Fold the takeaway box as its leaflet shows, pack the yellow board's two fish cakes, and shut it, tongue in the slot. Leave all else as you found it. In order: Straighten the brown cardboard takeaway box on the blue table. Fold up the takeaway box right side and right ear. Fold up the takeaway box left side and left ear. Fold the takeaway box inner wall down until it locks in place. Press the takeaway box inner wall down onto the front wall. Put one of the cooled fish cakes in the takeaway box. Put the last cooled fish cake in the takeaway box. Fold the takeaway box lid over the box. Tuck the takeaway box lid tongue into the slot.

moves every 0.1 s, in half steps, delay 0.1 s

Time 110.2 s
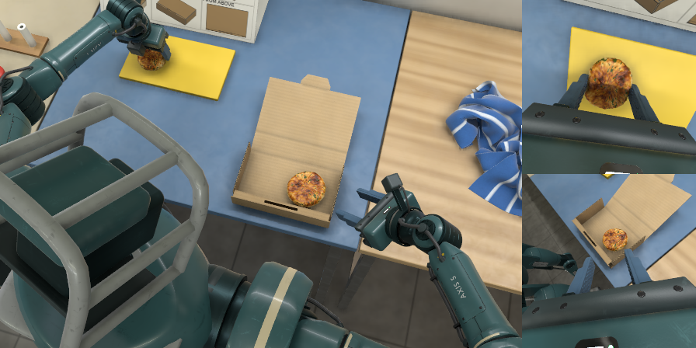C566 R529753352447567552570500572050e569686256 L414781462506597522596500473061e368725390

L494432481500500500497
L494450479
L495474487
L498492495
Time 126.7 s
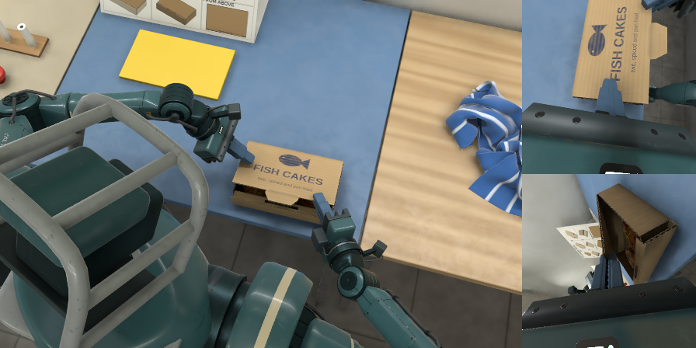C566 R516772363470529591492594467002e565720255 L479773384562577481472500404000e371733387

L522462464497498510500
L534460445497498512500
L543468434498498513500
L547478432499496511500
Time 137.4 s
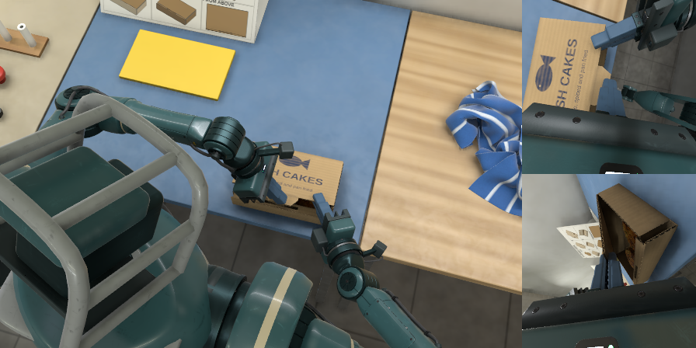C566 R516772363470529591492594468002e564721255 L496768358547586480477491403000e400732389

L500520500
L501518503
L503516508
L503516513
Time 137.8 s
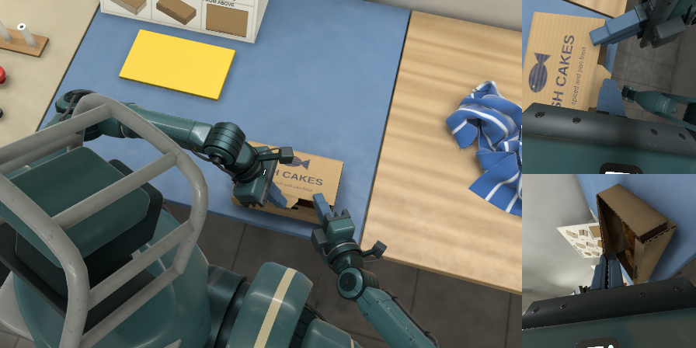C566 R516772363470529591492594468002e564721255 L496771358547586480477490403000e399734388

L504514520
L503510521
R498504495499498502500 L503508517
R497508492504496502500 L502508510
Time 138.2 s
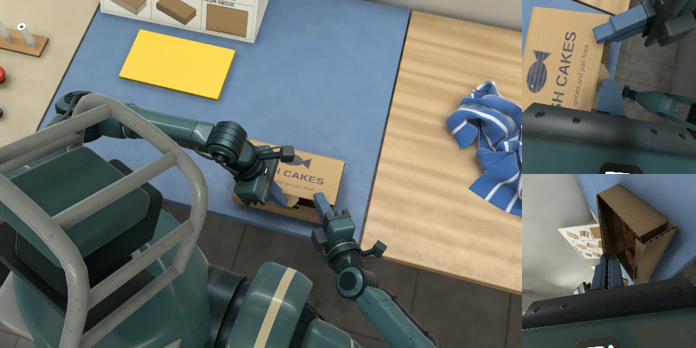C566 R516772363471528592492595469002e564721255 L497773360547586479477490403000e399734388

R497512492507496499500 L501508503
R496516489508498497500 L498512499
R496516489510498498500 L498514499
R496518489510498498500 L500514500
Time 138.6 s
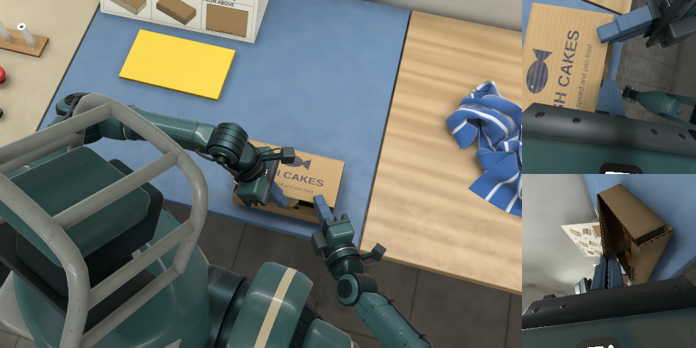C566 R516775362471520594494597477002e562724254 L497776359547586480477490403000e399736387

R497518492510498498500 L501514503
R497516492510498498500 L501514503
R496514494507498499500 L500510504
R496516494504498500500 L500512504
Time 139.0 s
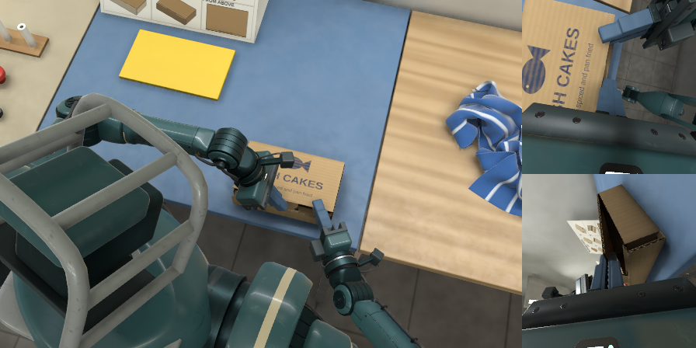C566 R515776361471513595496599485002e561728254 L496778359547586480477490403000e398737386

R496516494500498500500 L501512507
L502510510
hold
hold
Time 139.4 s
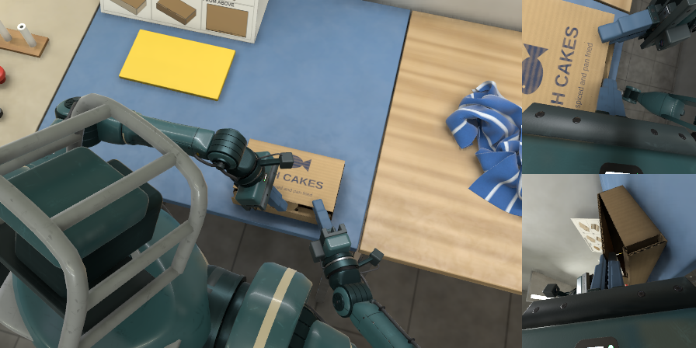C566 R516776361472510595497599489002e561728255 L497779359547586480476490403000e398737386

hold
hold
hold
L502508510
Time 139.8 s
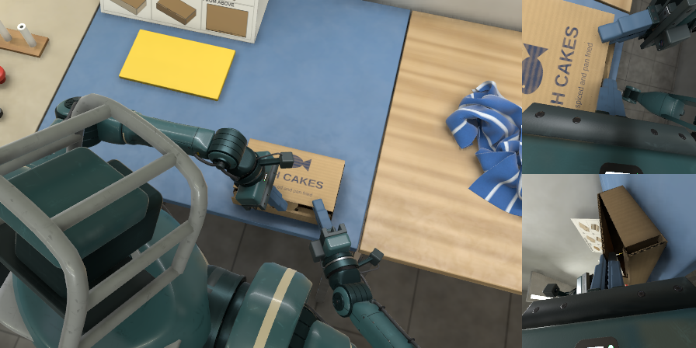C566 R516776361472510595497599488002e561729255 L496779359547586480476490403000e398737386

hold
L503508513
hold
hold
hold
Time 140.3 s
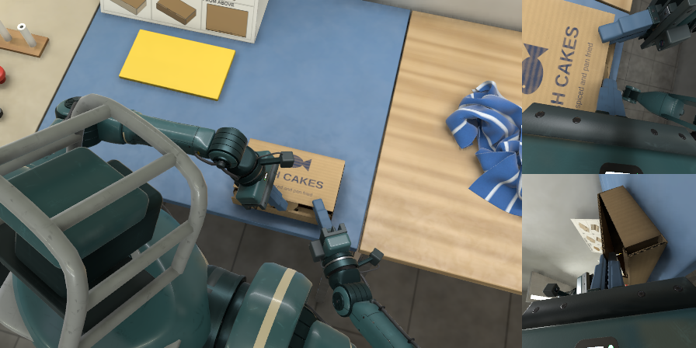C566 R516777362472510595497599488002e561729255 L497779359547586479476489403000e398737386

hold
hold
hold
hold
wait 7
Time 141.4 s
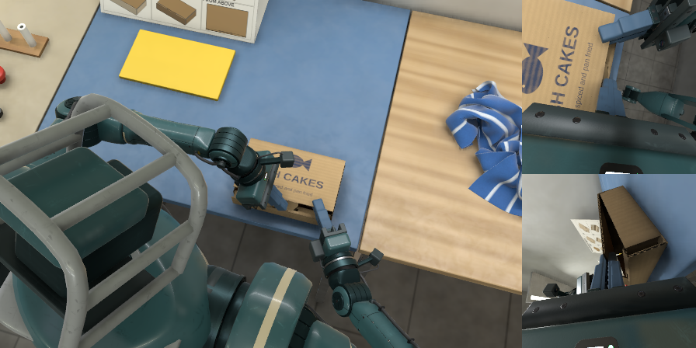C566 R516777362472510596497599488002e560729255 L497779360547586479476489403000e398737386

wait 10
R495514488
hold
hold
hold
hold
hold
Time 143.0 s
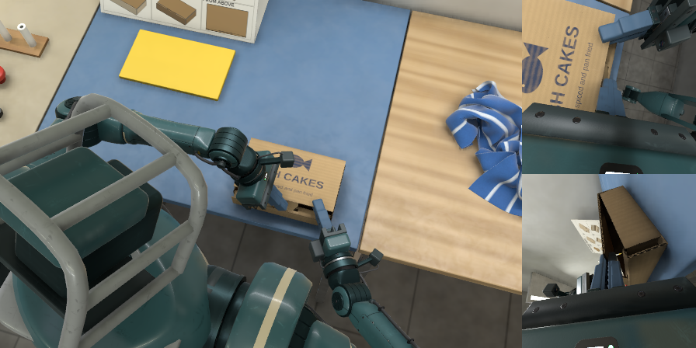C566 R516777362473510596497599488002e560729254 L497779360547586479476489403000e398737386

hold
hold
hold
hold
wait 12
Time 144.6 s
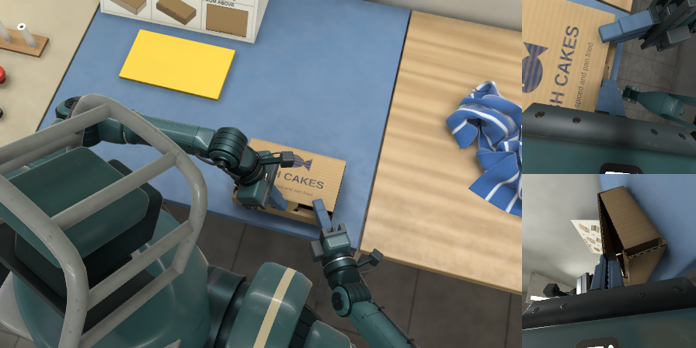C566 R516777362473510596497599488002e560729254 L497779360547586479476489403000e398737386

hold
hold
hold
hold
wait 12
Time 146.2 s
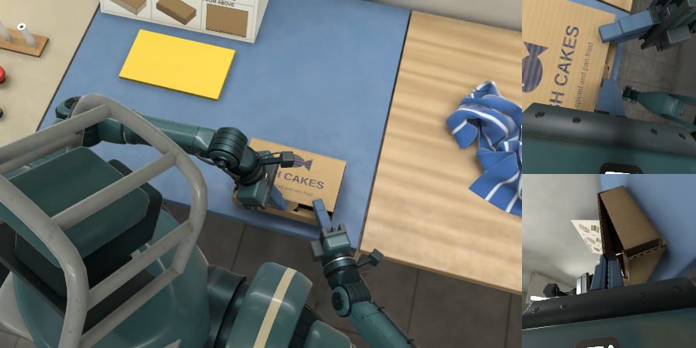C566 R516777362473510596497599488002e560729254 L497779360547586479476489403000e398737386

R495510488495494502500 L502504510507498499500
R496508489492494503500 L501502507512498499500
R495504491489496504500 L502498505518498495500
R495500491487496503500 L500494504523498494500
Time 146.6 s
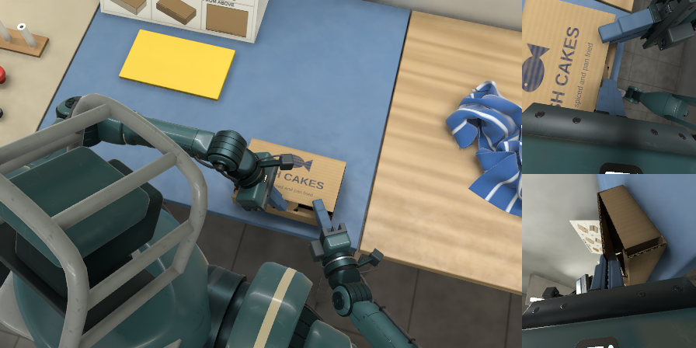C566 R516777361472515595495599483002e561728254 L497779359549586487477499403000e398737386

R496496494487496503500 L501490503525498494500
R497494496487496505500 L500488500525498494500
R497496496489496504500 L500490500521500494500
R497498496492496503500 L501494503515500496500
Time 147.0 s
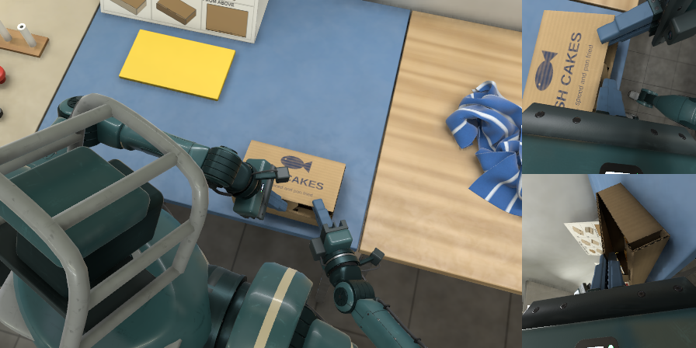C566 R515775361471520594494597477002e562724254 L496777359552585501477515404000e399736386

hold
L501498503
hold
hold
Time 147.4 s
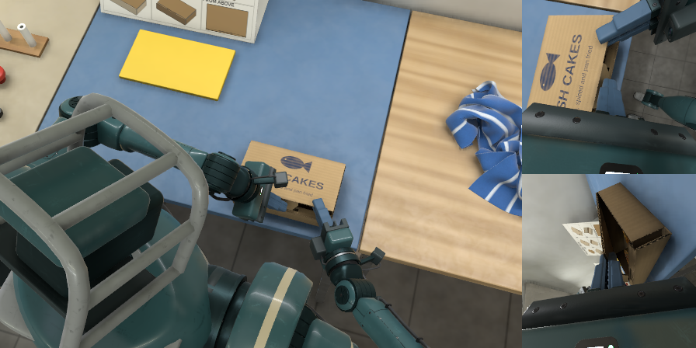C566 R516775361471521593493597476002e562724254 L496777359552585502477517404000e399736386

R496502498
hold
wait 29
R497504496 L502500505
R497504496500498500500 L501502507
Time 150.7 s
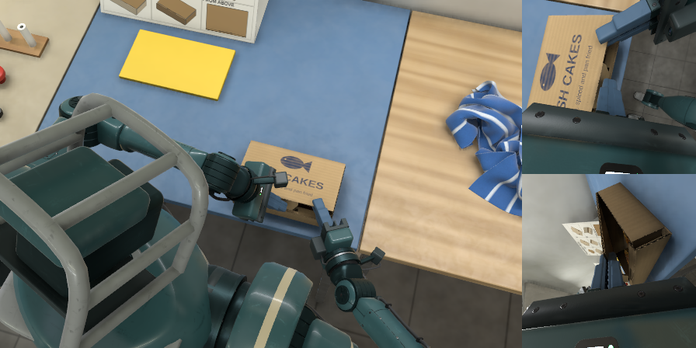C566 R515775361471521593494597477002e562724254 L496777359552585502477517404000e399736386

R497506496 L503504508
R497506496502498501500 L503504508
R497506496 L502504505
R497506496500498500500 L502502505
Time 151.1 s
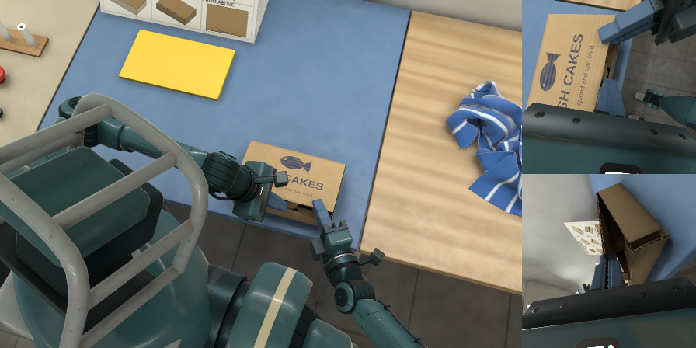C566 R515776361471518594494598479002e562725254 L496778359552585502477516404000e399737386

hold
L502500505
hold
hold
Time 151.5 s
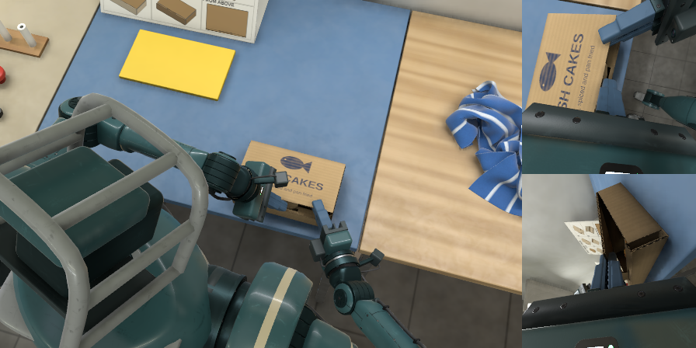C566 R515776361471518594494598480002e562725254 L496778359552585502477516404000e399737386

hold
hold
hold
hold
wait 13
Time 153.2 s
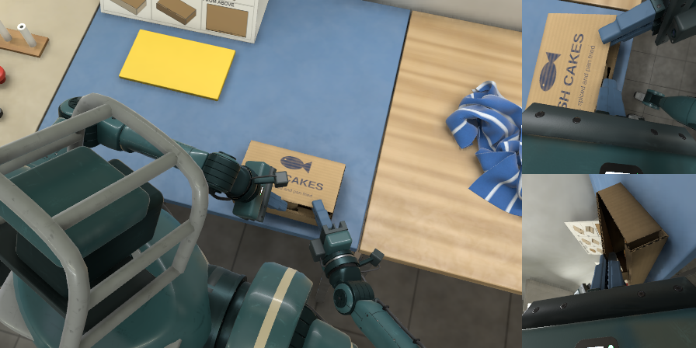C566 R515776361471518594494598480002e562725254 L496778359552585502477517404000e399737386

hold
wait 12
R499504497500498500500 L501500503
R497506496 L501502503
R499508497503498499500 L501504503
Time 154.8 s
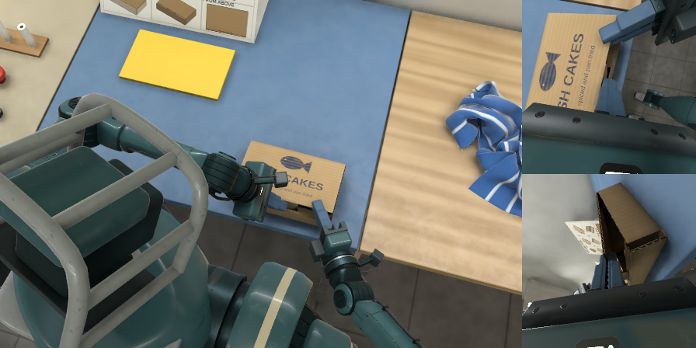C566 R515776360471516594495598481002e562726254 L496779359552585502477517404000e399737386

R499510497503498499500 L502506501
R497512496504498500500 L502508501
R497514496505498498500
R499510497503498499500 L501500503
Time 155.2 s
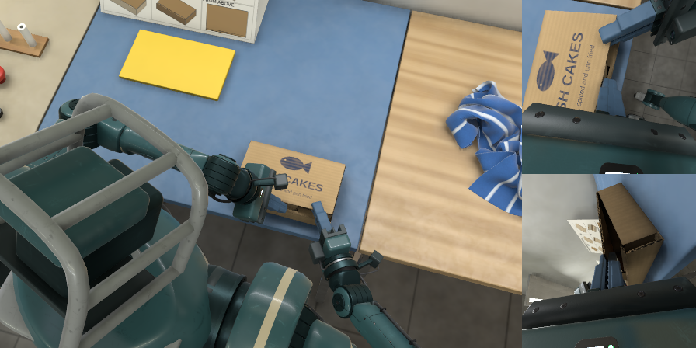C566 R515778360471512595496599486002e561728254 L496780359552585502477517404000e399738386

R499508497500498500500 L501500503
R499506497500498500500
hold
hold
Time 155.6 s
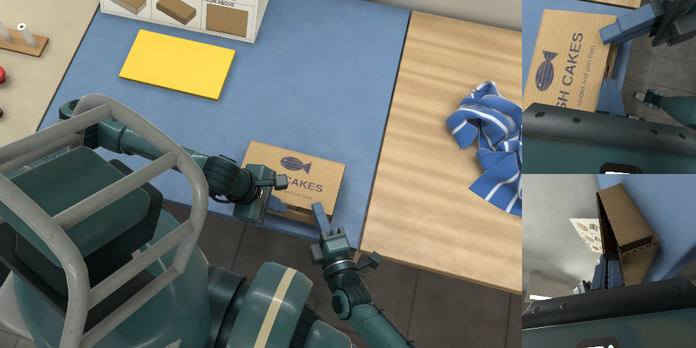C566 R515778360471511595497599488002e560729254 L496781359552585502477517404000e399738385

hold
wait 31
L498494495
L497490487
L499480493
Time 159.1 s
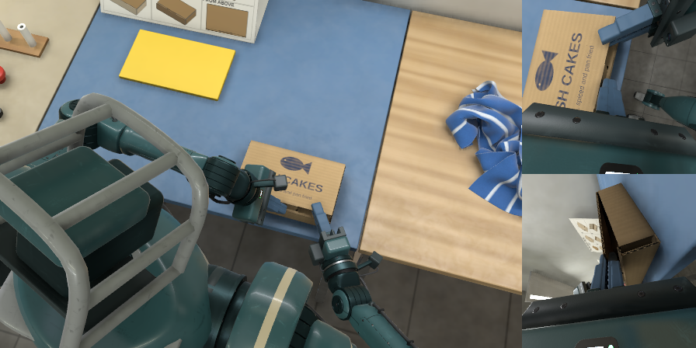C566 R515778360471511595497599488002e560729254 L496779358552585503478517404000e399738385

L500470504
L500468518
L498478526
L499492533
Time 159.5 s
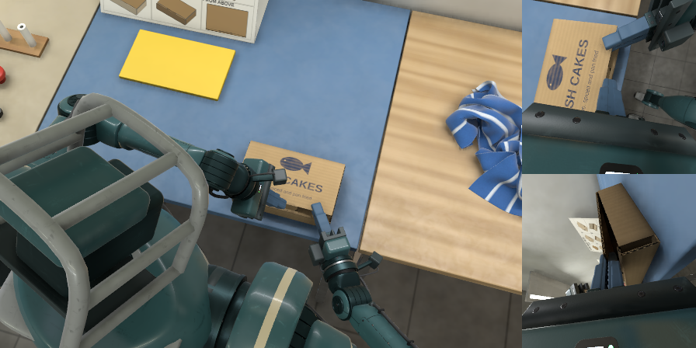C566 R515778360471511595497599488002e560729254 L496773361552585503478517404000e399735388

L501506534
L502512523
R500502500497500501514 L500514513
R500500500497500501507 L498512504
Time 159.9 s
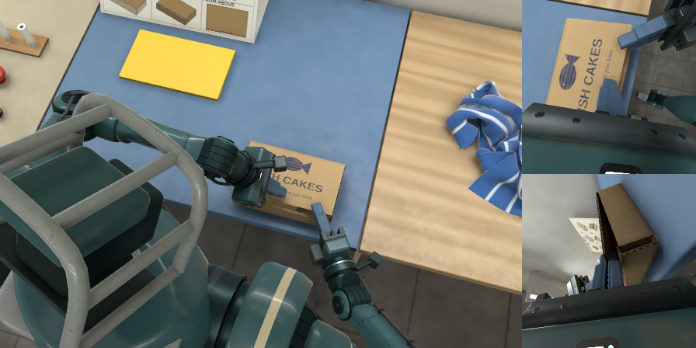C566 R515778360471511595496599487008e560729254 L496776366552585503478517404000e397734388

R502498496 L500504500
R505500480
R512494466
R515492456 L500500500
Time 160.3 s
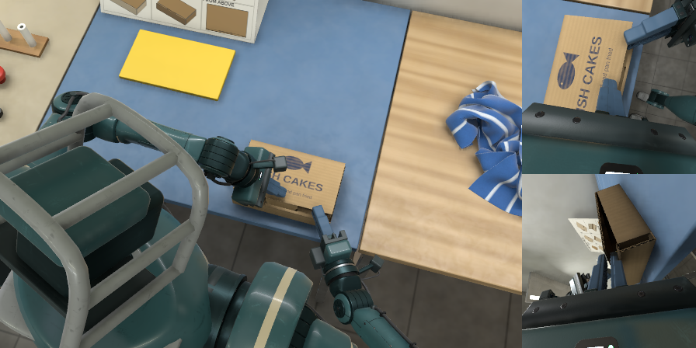C566 R516778356471512595496599486008e562724253 L496776366552585503478517404000e397734388

R515494452501498498540 L500504500
R511496459502492487540 L500510500
R507496472505484476540 L499516497
R504496482507478468540 L499518497
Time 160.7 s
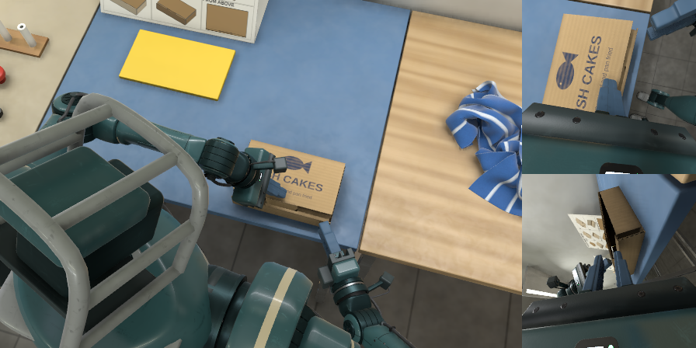C566 R519776347466513593507599488027e565715252 L496778366552585503478517404000e396735387

R503496486507476463540 L500518500
R502496487508476461540 L500518500
R503494488507476463540 L500520500
R507494490507476463540 L500520500
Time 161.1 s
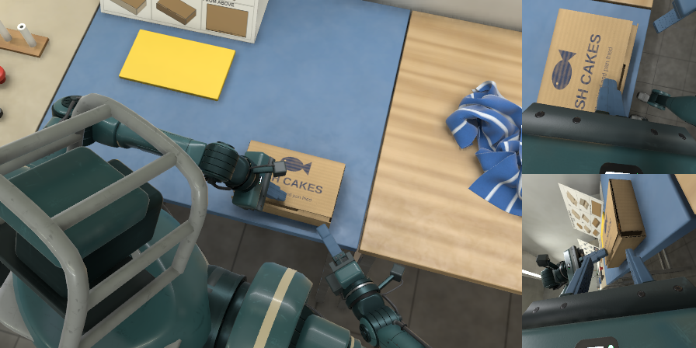C566 R519775344454520586536593497063e568707254 L496780366553585503478517404000e396737387

R506492492507476463540 L500522500
R507490495507476463538
R509490495507476463500
R511490496505476462500
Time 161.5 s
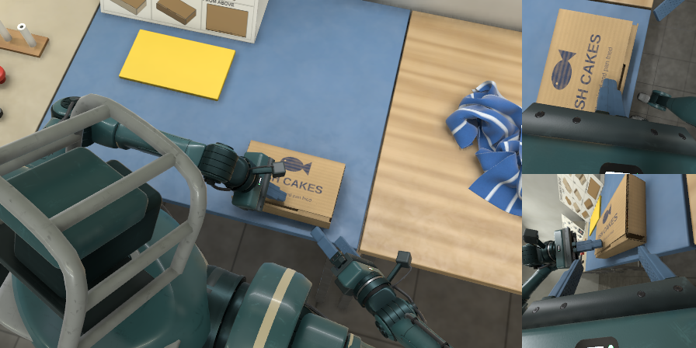C566 R521773342445532577563576513104e569698256 L496780366554584503478518404000e396737386

R511486496505476462500
R512484499507476463500
R513484500507476463500
R514482503507476463500
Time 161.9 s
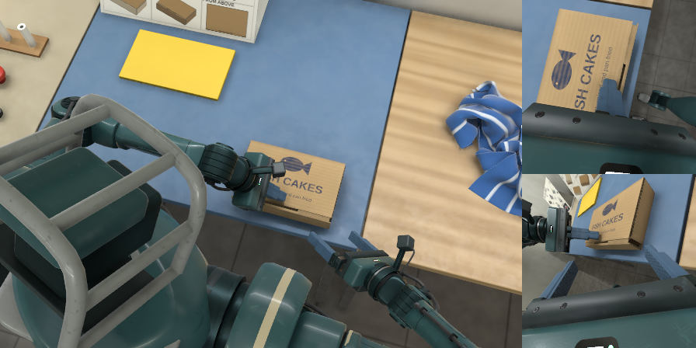C566 R523770341443544570577557527110e570688258 L496781366554584503478518404000e396737387

R516482503507476463500
R515480505506476465500
R517478506507476463500
R519476507505476462500
